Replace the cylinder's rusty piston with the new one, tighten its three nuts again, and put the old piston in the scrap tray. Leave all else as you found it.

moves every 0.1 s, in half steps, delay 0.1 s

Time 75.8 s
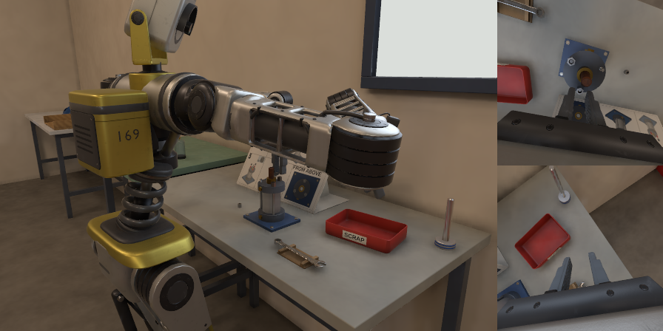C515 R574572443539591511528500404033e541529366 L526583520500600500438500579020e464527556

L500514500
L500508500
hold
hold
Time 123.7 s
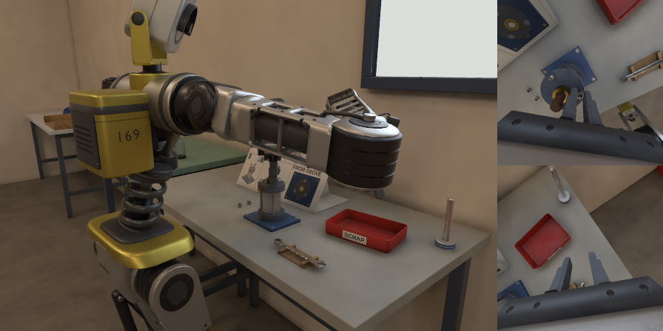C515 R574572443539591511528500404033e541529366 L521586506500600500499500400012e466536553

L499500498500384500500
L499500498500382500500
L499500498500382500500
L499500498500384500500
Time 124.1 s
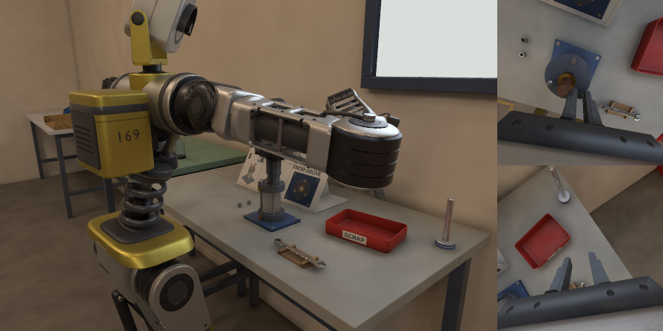C515 R574572443539591511528500404033e541529366 L521586506500600501569500427012e466539552

L499500498500384500500
L499500498499384498500
L499500498499394498500
L499500498498414501500
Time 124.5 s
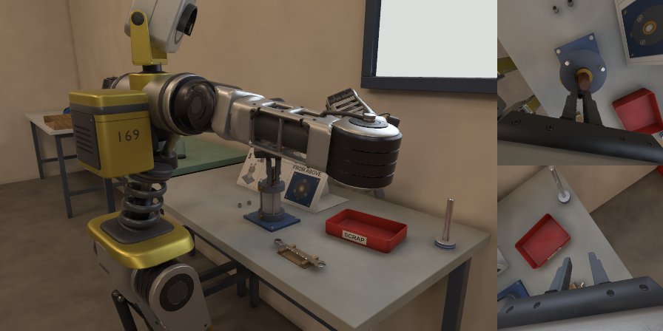C515 R574572443539591511528500404033e541529366 L521586506500600500599500516012e465542551

L499500498498442501510
L501500497500474500508
hold
hold
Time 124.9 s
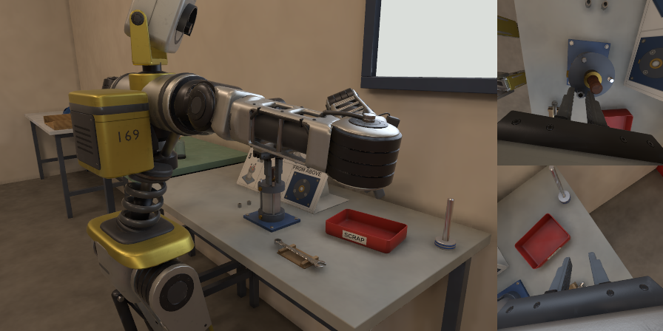C515 R574572443539591511528500404033e541529366 L521586506500600500587500549020e465545550

L498496501500504500500
L498490501500512500500
L500488500500540500500
L502490499500580500500e502466512
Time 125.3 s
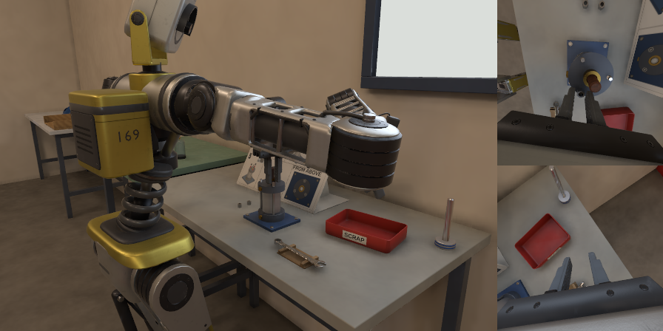C515 R574572443539591511528500404033e541529366 L521584506500600500591500542020e465544550

L500494500500606500500e504464512
L501498502500612500500
L500500500498614501500
L500500500500616500500
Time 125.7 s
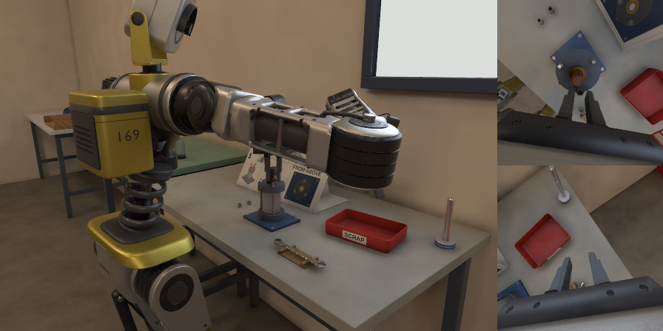C515 R574572443539591511528500404033e541530366 L521583506500600500594500467020e466538552

L500500500500616500500
L500500500500614500500
L500500500500614500500
L500500500500616500500
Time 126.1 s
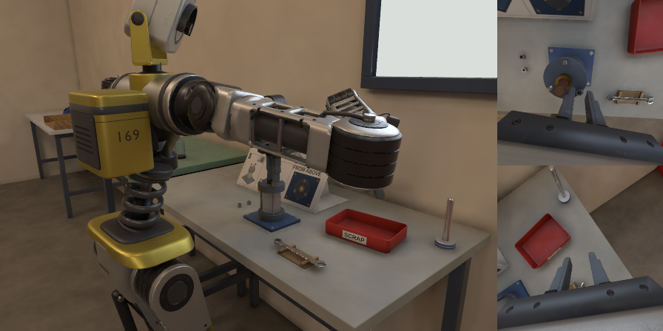C515 R574572443539591511528500404033e541530366 L521584506500600500536500407020e466534553

L500500500500616500500
L500500500500616500500
L500500500500616500500
L500500500500614500500
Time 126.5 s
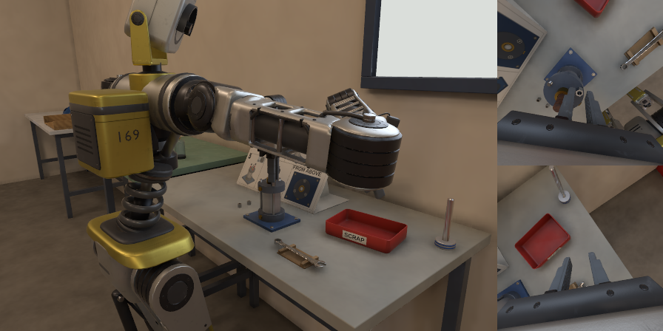C515 R574572443539591511528500404033e541530366 L521583506500600500452500412020e466532553

L500500500498614501500
L500500500500616500500
L501500502500616500500
L500500500500616500500
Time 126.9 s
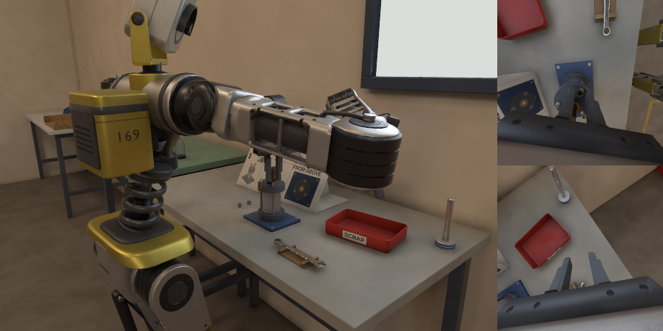C515 R574572443539591511528500404033e541529366 L521584506500600500402500479020e466529554

L500502500500604500500
L500506500500582500500
L500510500500552500500
L500510500500524500500
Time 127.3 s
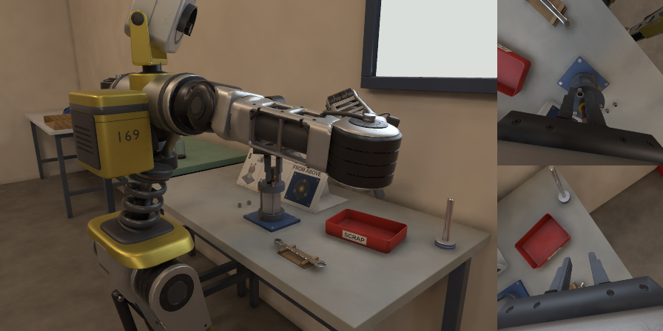C515 R574572443539591511528500404033e541530366 L521584506500600500411500546020e466528554

L500508500
hold
hold
hold
L500500500500500500480
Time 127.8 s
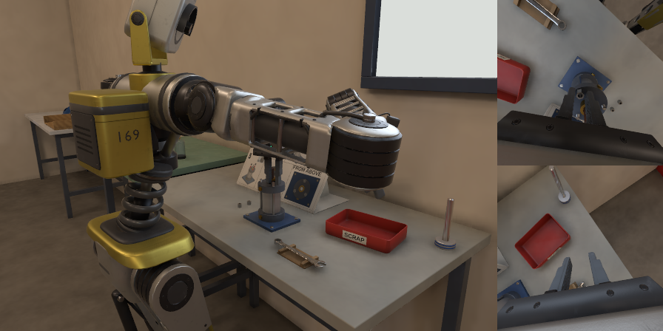C515 R574572443539591511528500404033e541530366 L521586506500600500414500552020e466528554

hold
hold
hold
L500500500500472500500
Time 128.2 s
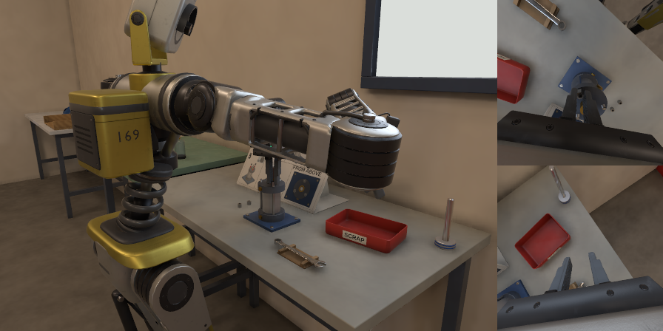C515 R574572443539591511528500404033e541530366 L521586506500600500414500552012e466528554

L500500500500426500500
L500500500500396500500
L500500500500386500500
L500500500500382500500
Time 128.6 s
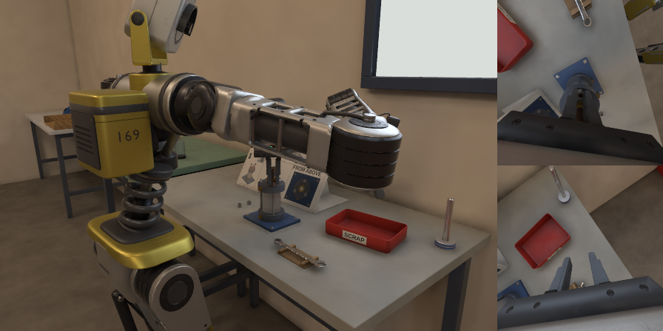C515 R574572443539591511528500404033e541530366 L521586506500600500400500497012e466529554

L500500500500382500500
L500500500500384500500
L497500499500384500500
L497500499500384500500
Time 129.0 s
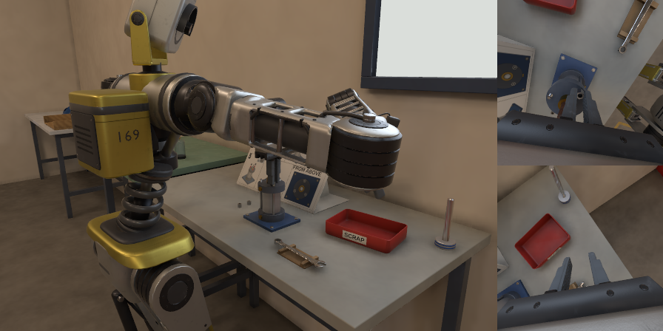C515 R574572443539591511528500404033e541530366 L521586506500600500438500421012e466531553

L497500499500384500500e498520496
L497500499500382500500
L499500498500382500500
L499500498500384500500
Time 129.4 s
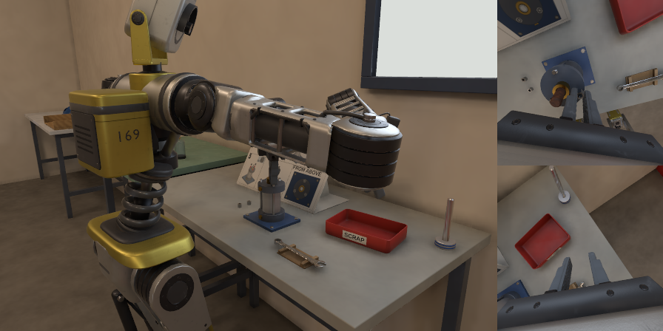C515 R574572443539591511528500404033e541529366 L521586506500600500521500402012e466535553

L499500498498384501500
L499500498498384501500
L499500498500382500500
L499500498500382500500
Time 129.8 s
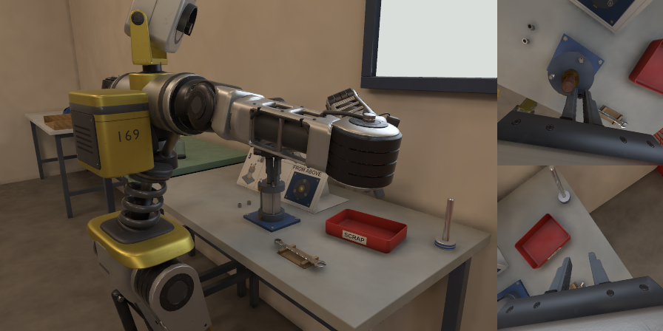C515 R574572443539591511528500404033e541529366 L521586506500600500588500453012e466538552

L499500498500384500500
L499500498500396500500
L499500498500414500500
L499500498500442500510
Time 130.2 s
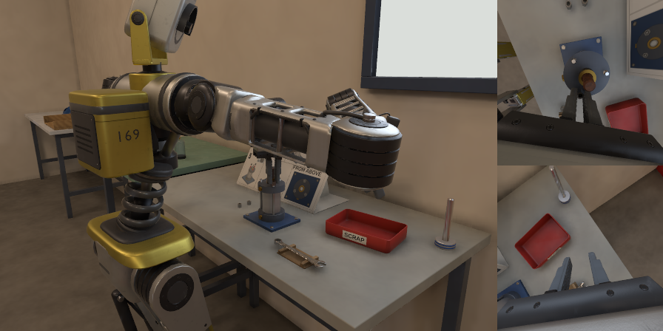C515 R574572443539591511528500404033e541529366 L521586506500600500595500532012e465541551

L499500498500474500508
hold
hold
L500496500500504500500
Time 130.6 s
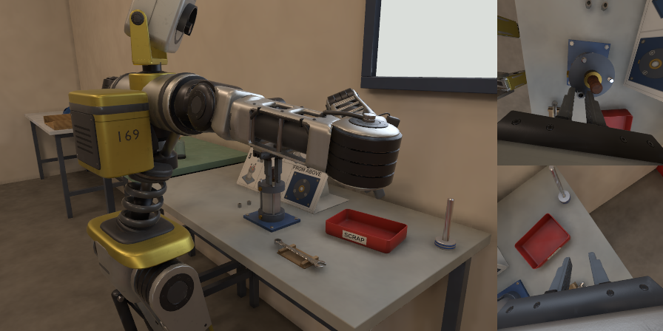C515 R574572443539591511528500404033e541529366 L521586506500600500587500549020e465543550

L500490500500512500500
L500488500500540500500
L500492500500580500500
L501496502500606500500
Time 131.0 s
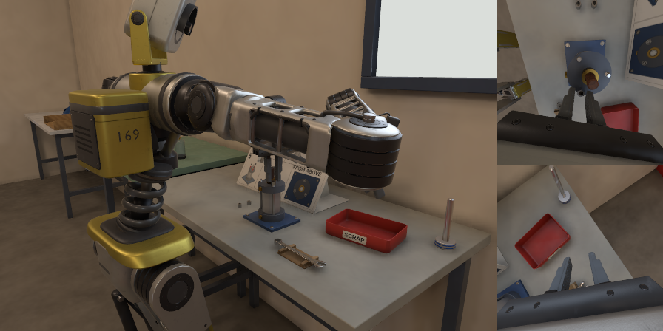C515 R574572443539591511528500404033e541529366 L521584506500600500596500529020e466541551

L501498502498612501500
L500500500498614501500
L500500500500616500500
L500500500500616500500
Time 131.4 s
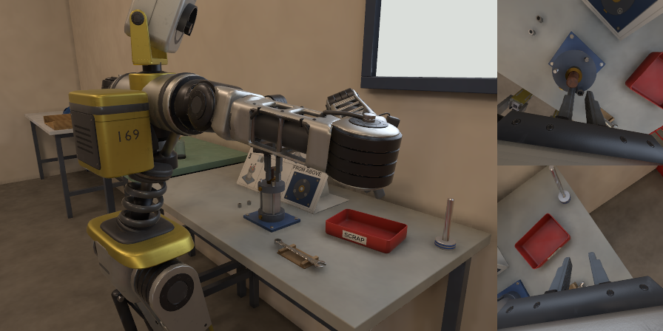C515 R574572443539591511528500404033e541529366 L521583506500600500585500447020e466537552

L500500500500616500500
L500500500500614500500
L500500500499614498500
L500500500500616500500
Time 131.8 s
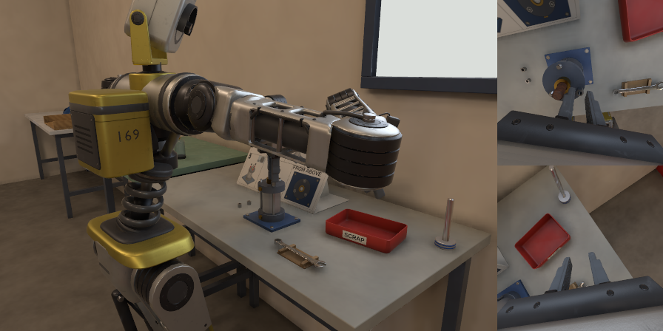C515 R574572443539591511528500404033e541529366 L521583506500600500516500401020e466534553

L500500500500616500500
L500500500500616500500
L500500500500616500500
L500500500498614501500
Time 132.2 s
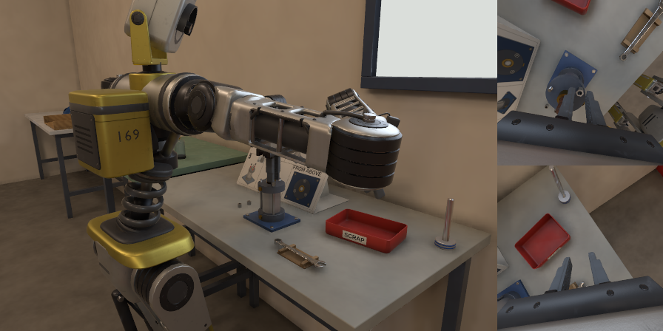C515 R574572443539591511528500404033e541529366 L521584506500600500435500424020e466531553

L500500500498614501500
L500500500500616500500
L500500500500616500500
L500502500500604500500
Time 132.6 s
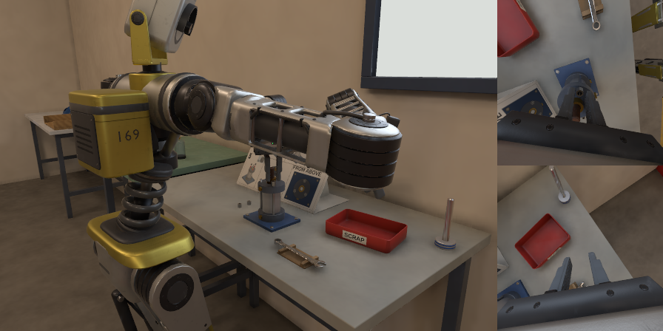C515 R574572443539591511528500404033e541529366 L521584506500600500400500501020e466529554

L500506500500582500500
L500508500500554500500
L500508500
L500508500
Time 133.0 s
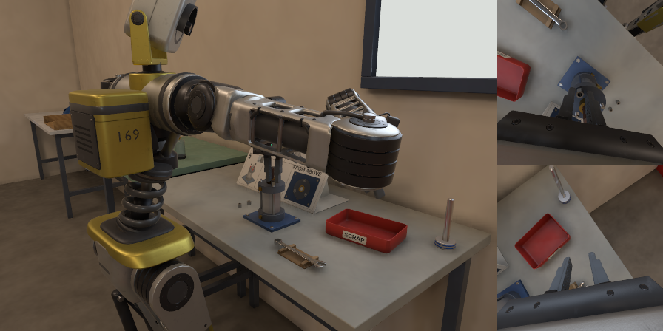C515 R574572443539591511528500404033e541529366 L521585506500600500414500551020e466528554

L500504500500500500500
hold
hold
L500500500500500500480
hold
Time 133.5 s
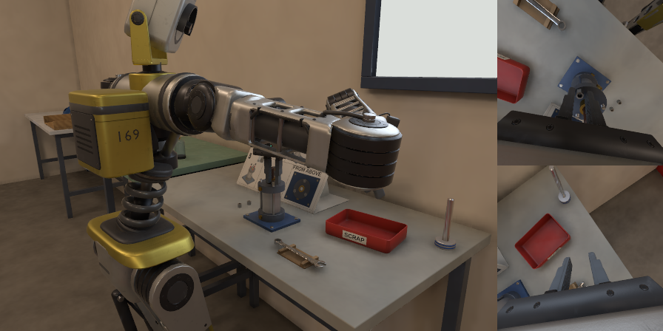C515 R574572443539591511528500404033e541529366 L521585506500600500414500551020e466528554

hold
hold
L500500500500474500500
L500500500500426500500
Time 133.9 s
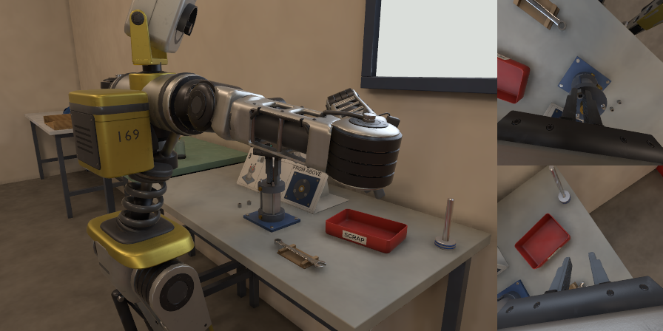C515 R574572443539591511528500404033e541529366 L521585506500600500414500551012e466528554

L500500500500394500500e499516498
L500500500500386500500
L500500500500384500500
L500500500500382500500
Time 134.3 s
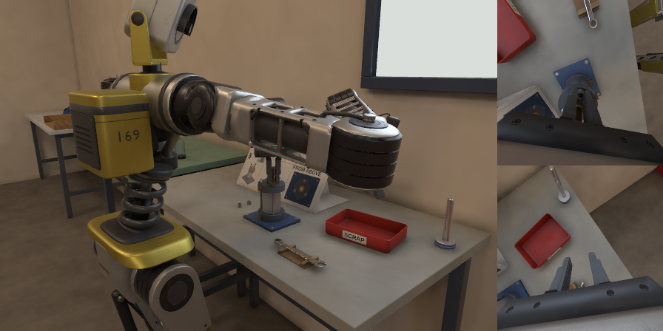C515 R574572443539591511528500404033e541530366 L521585506500600500401500486012e466531553

L500500500500382500500
L499500498500384500500
L499500498500384500500
L499500498500384500500
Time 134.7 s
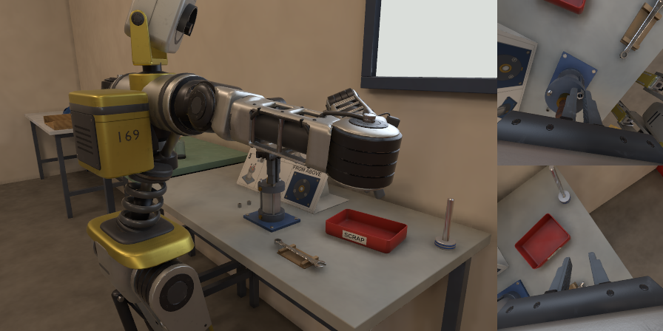C515 R574572443539591511528500404033e541530366 L521585506500600500447500415012e466533553

L499500498500384500500
L499500498500382500500
L499500498500382500500
L499500498500384500500e499522494
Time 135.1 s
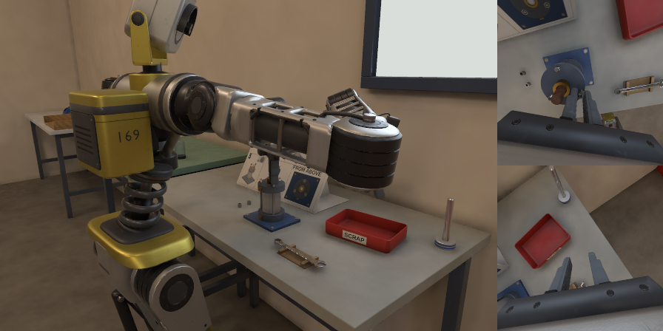C515 R574572443539591511528500404033e541530366 L521585506500600500532500405012e466536553

L499500498500384500500
L499500498500384500500
L499500498500384500500
L499500498498382501500
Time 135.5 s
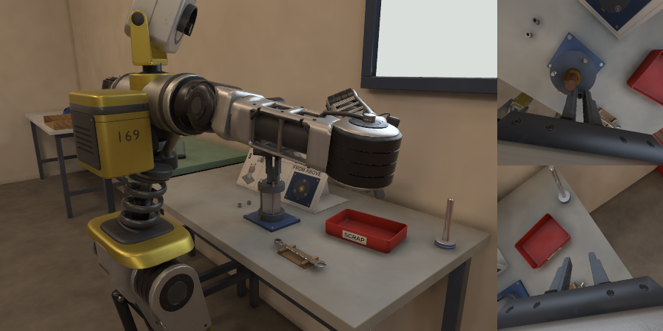C515 R574572443539591511528500404033e541530366 L521585506500600500593500463012e465540552

L499500498498394501500
L499500498500414500500
L499500498500444500510
L499500498500474500508
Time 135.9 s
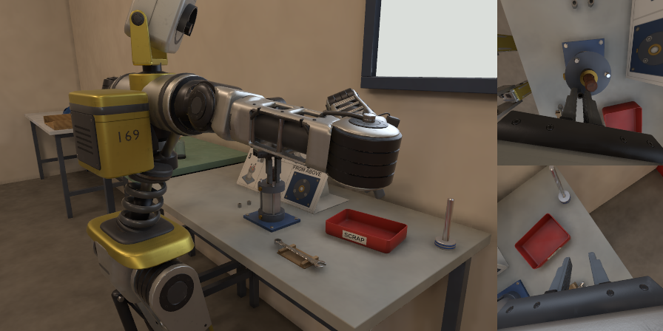C515 R574572443539591511528500404033e541530366 L521585506500600500592500539012e465543550

hold
hold
L500498500500506500500
L500492500500512500500
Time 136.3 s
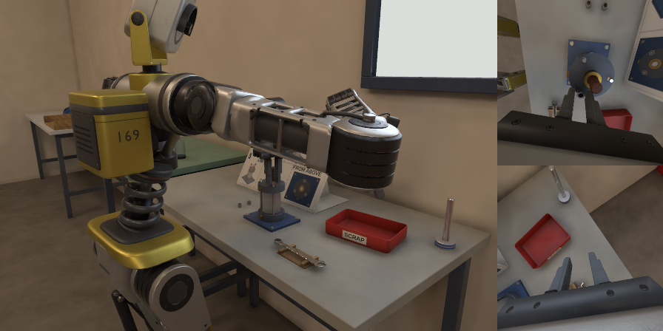C515 R574572443539591511528500404033e541530366 L521585506500600500587500549020e465544550

L500490500500538500500
L500492500500578500500
L501496502500606500500
L501498502500614500500
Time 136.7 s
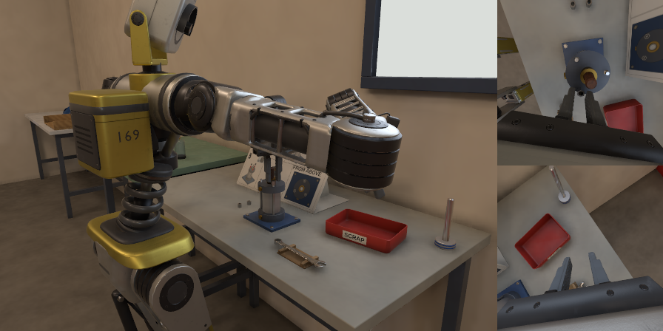C515 R574572443539591511528500404033e541530366 L521584506500600500596500529020e466541551

L500500500500616500500
L500500500500616500500
L500500500500614500500
L500500500500614500500
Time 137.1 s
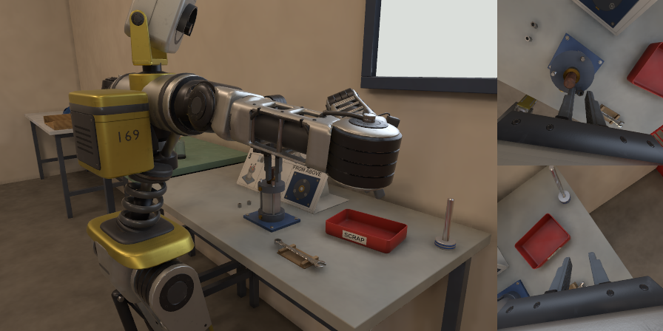C515 R574572443539591511528500404033e541530366 L521583506500600500579500438020e466537552

L500500500500616500500
L500500500500616500500
L500500500500616500500
L500500500500616500500
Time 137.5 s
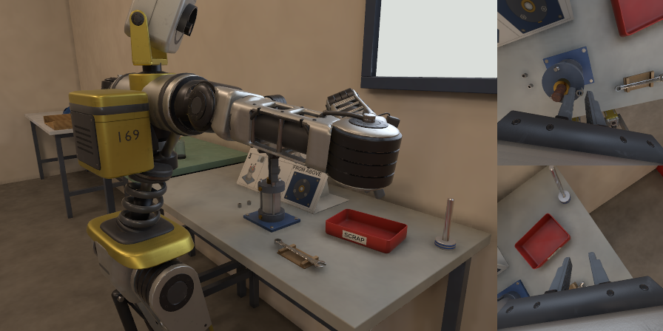C515 R574572443539591511528500404033e541530366 L521584506500600500504500400020e466534553

L500500500500614500500
L500500500500614500500
L500500500500616500500
L500500500500616500500
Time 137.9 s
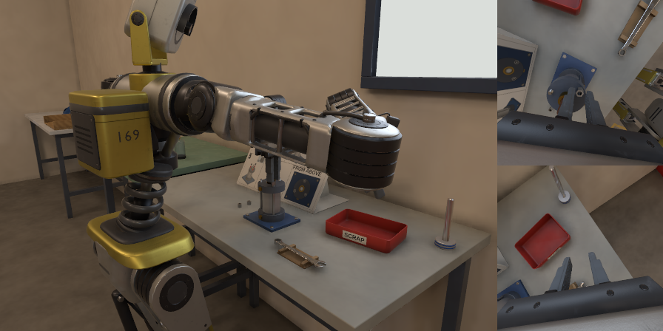C515 R574572443539591511528500404033e541530366 L521584506500600500427500431020e466531554

L500500500500614500500
L500500500500614500500
L500500500500604500500
L500504500501584502500
